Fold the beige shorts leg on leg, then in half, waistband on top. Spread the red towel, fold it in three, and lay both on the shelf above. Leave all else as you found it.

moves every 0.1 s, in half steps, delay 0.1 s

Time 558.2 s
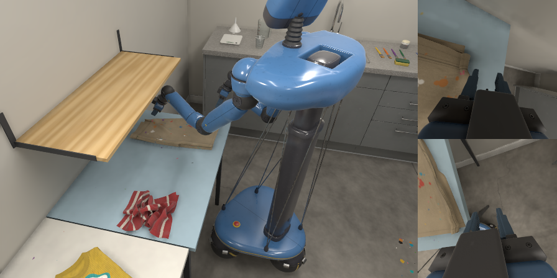C539 R521759656465594502528509596040e594745611 L421759636456581538521469593040e501729557

L509500456499494499500 B515502488
L507500457 B514502489
L507498460500496500500 B513502490
L509500464500496500500 B511502491
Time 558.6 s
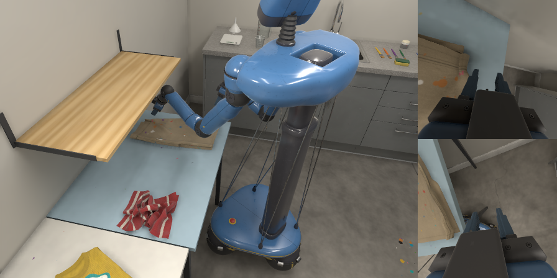C539 R520759663465594503532509594040e591745615 L421759636456582537521469593040e499734558

L508500469500496500500 B510502492
L505500474 B508501493
L504500482499498501500 B506501494
L504498487 B504500496
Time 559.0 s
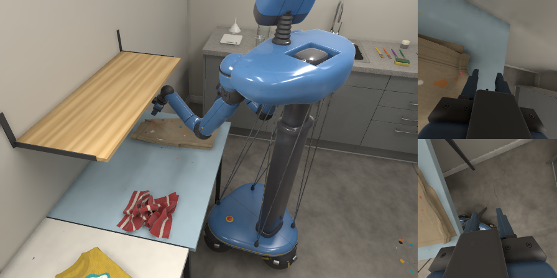C539 R519759667465594504534509594040e590745617 L421759636456582538521469593040e499737559

B502500498
hold
L500498497
hold
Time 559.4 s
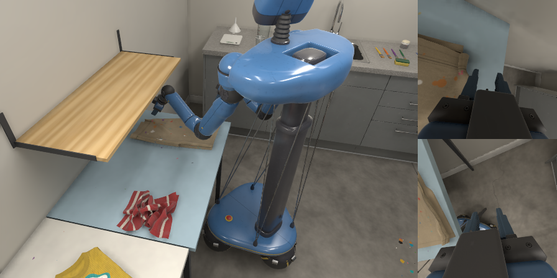C539 R520759668465594504535509593040e589745618 L421759637456582537522469593040e499737559

L500500500
hold
hold
hold
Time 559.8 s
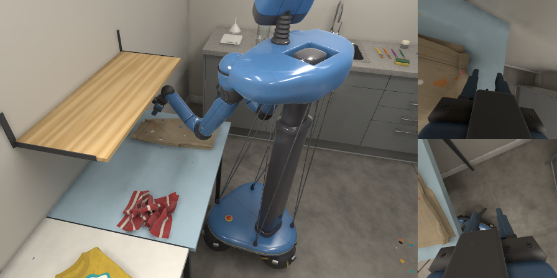C539 R520759668465594504535509593040e589745618 L421759636456582537522469593040e499738559

hold
L494500495499506499500
L488500489494512497503
L481500485491520495500
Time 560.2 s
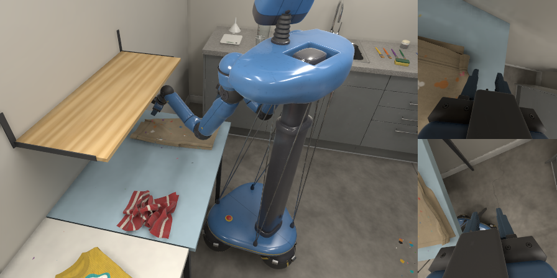C539 R520759668465594504535509593040e589745618 L420759636457582538524470592040e498737559

L475500479490526493500
L474500478490526493500
L475502477489526495500
L477502478489528495500
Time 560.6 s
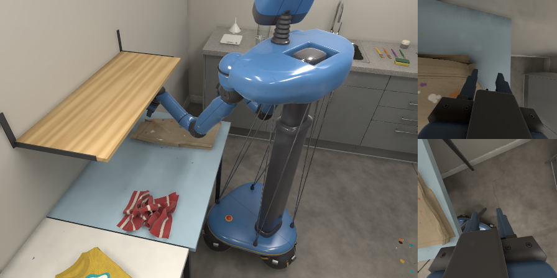C539 R520759668465594504535509593040e589745618 L415759631468587538540476588043e492735559

L478500479487528493503
L480500478487528493500
L480500478490526493500
L481500479490526493500
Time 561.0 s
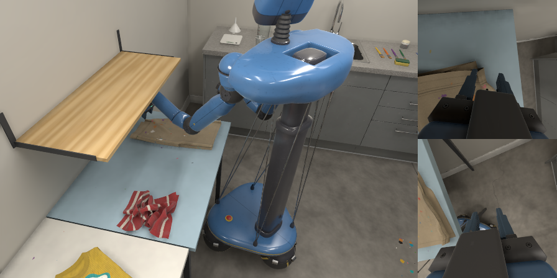C539 R520759668465594504535509593040e589745618 L410760627481592535558481579046e484730560

L484500479487528493500
L484500479487528493500
L485500481489526495504
L487500479489526495500
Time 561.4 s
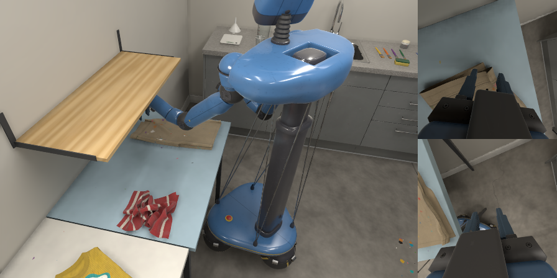C539 R520759668465594504535509593040e589745618 L406760622493595530573485567046e476724562

L489500479490526493500
L491500480489528495500
L491500480490528496500
L491500480491528497500
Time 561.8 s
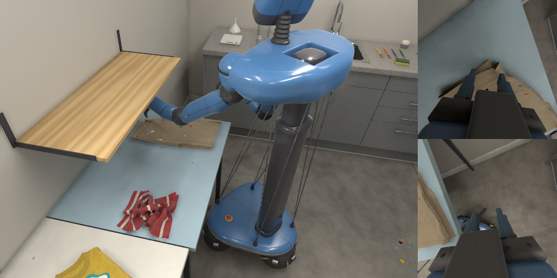C539 R520759668465594504535509593040e589745618 L404760618502597522585486551050e470718563

L490502482493528502500
L491502483493530502500
L494502483493530502503
L494504483493528502500
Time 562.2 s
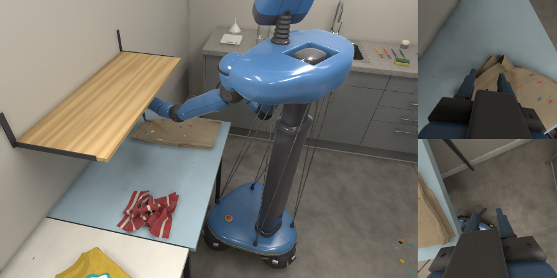C539 R520759668465594504535509593040e589745618 L402761614507599516594489532050e467713564

L491504483494528500500
L491504483494530500500
L494506483493530502500
L495504485493530502500
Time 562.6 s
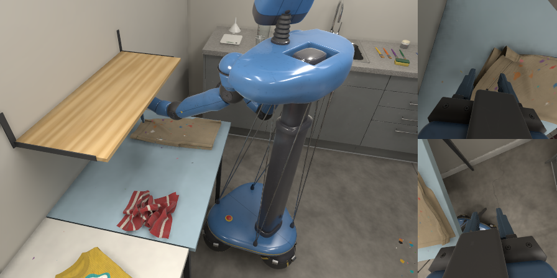C539 R520759668465594504535509593040e589745618 L400762610509599509599490510053e464710564

L494504486492530500500
L494506486492528500500
L495506487494528500503
L498504490496522502500
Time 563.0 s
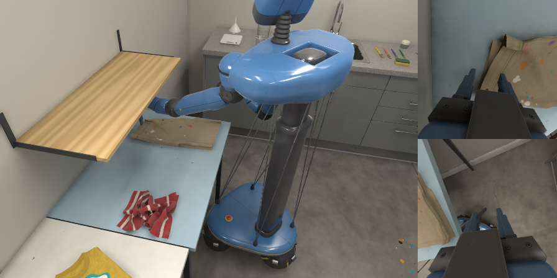C539 R520759668465594504535509593040e589745618 L399763607510600501599490488053e462706566

L500502492496516502500
hold
hold
L500500500500500500500
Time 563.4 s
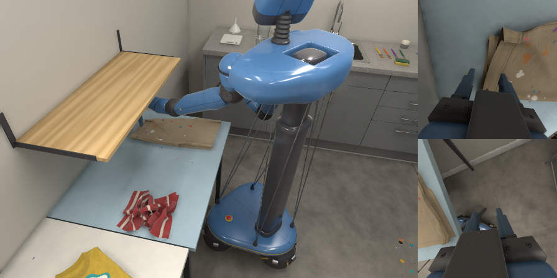C539 R520759668465594504535509593040e589745618 L399764605509600498597491478056e462706566

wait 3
L503502500
L506506500
L508510500
L511512500
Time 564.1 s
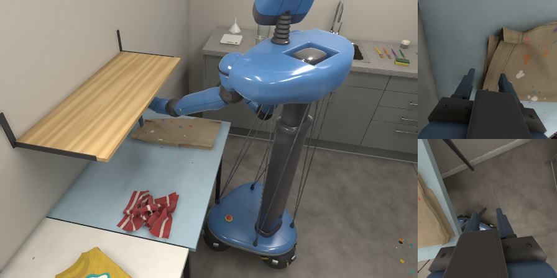C539 R520759668465594504535509593040e589745618 L399765605509600498597491478056e463707566

L511512500
L508512500500500500503
L506514500
L504514501
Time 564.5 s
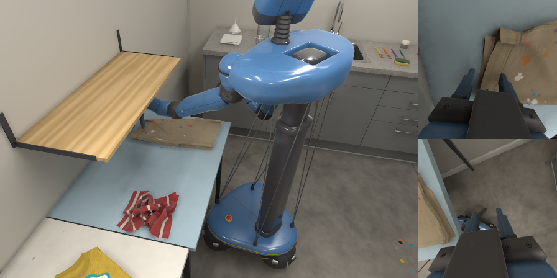C539 R520759668465594504535509593040e589745618 L401768605509600498597490478056e464709565

L503514500
L500514500
L500512500
L500508500
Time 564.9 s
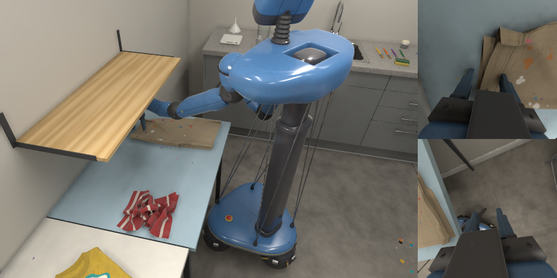C539 R520759668465594504535509593040e589745618 L402771605509600498597490478059e465710565

hold
hold
hold
L503504500500500500493
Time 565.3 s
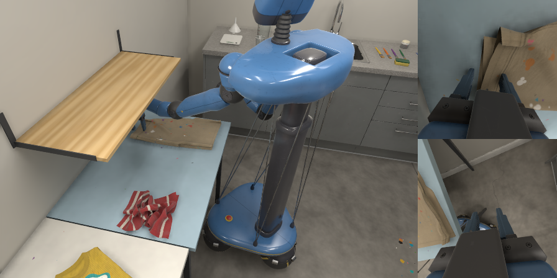C539 R520759668465594504535509593040e589745618 L402772606509600498597491478059e465710565

L504504498499500499487
L508504497500500497500
L511504497500500497480
L510504498
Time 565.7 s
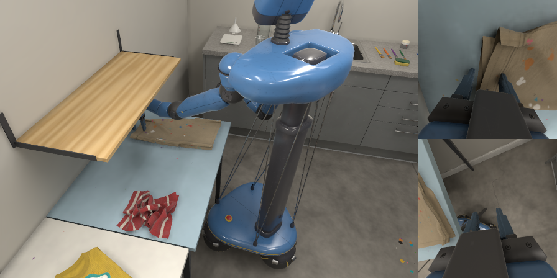C539 R520759668465594504535509593040e589745618 L403772605510599498597490478049e465710565

L507504498499500499490
L507504498
L508504497500500497493
L508504497
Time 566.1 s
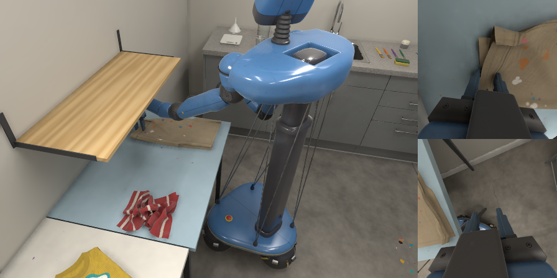C539 R520759668465594504535509593040e589745618 L404772605511599497597489478028e466711565

L508506497500500497492
L508504497
L508506497499500499492
L508506497
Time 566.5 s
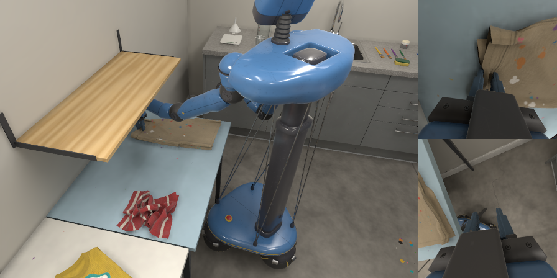C539 R520759668465594504535509593040e589745618 L405771605512599498597488478015e466712565

L508506497500500497494
L508506497
L508506497499500499494
L511506497499500499494
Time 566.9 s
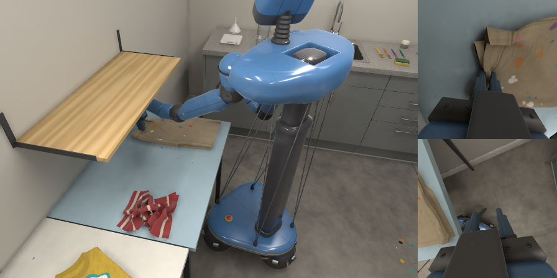C539 R520759668465594504535509593040e589745618 L406771604513599498597487478012e467713564

L511506497500500497494
hold
hold
hold
L503500497500500506500
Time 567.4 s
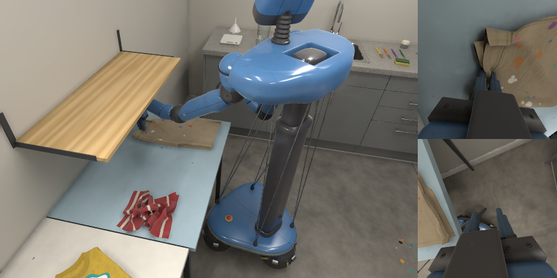C539 R520759668465594504535509593040e589745618 L408771604513599498597486478012e468714564

L503494497502500513500
L504486498505500518500
L504478498505500524500
L506476497505500527500
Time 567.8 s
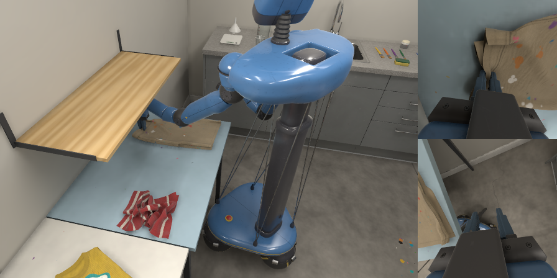C539 R520759668465594504535509593040e589745618 L408770604505600500597495478011e473720562

L507474498506500525500
L507474498506500525500
L508472497505500527500
L510472498505500527500
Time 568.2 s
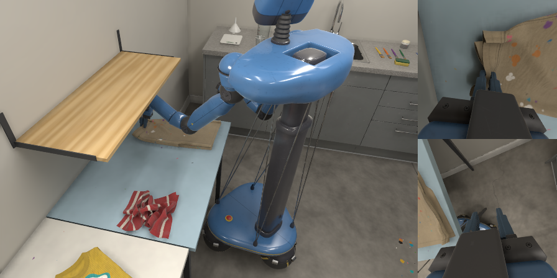C539 R520759668465594504535509593040e589745618 L409764604484599504596516478011e482729558

L510472498505500527500
L511474497506500525500
L514474497506500525500
L517474497505500527500
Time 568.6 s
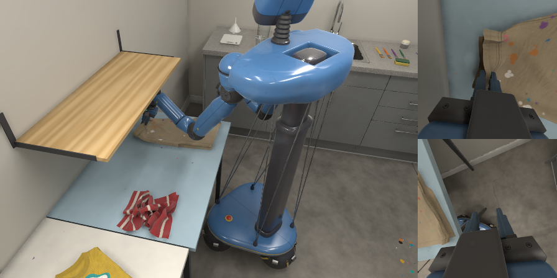C539 R520759668465594504535509593040e589745618 L412758603465593508591536479011e491736555

L517472497505498527500
L518470495506498525500
L521470495506500525500
L525468494505502527500
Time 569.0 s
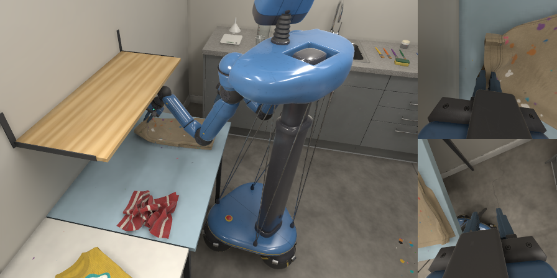C539 R520759668465594504535509593040e589745618 L415752602447584512582555482011e501741550

L528466494506500525500
L534464493506500522500
L539462490505500521500
L546460489503500520500
